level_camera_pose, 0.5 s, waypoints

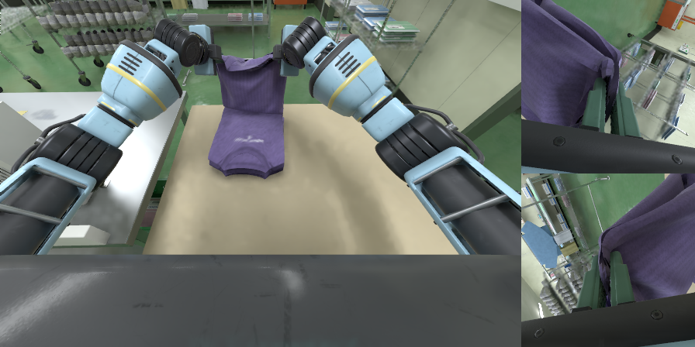R 69 256 633, -13 48 87, -2 87 -49, 7. L -135 257 642, 23 47 85, 1 -88 48, 8. Base. Head 0 55. Camera 1348, 0 82 57, 100 0 0
R517564408487548587498587451007 L466564410523547585501412548008 B500500500 E500500

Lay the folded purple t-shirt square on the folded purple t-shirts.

R516578390487552585497585448005 L465578393524550583502414552006
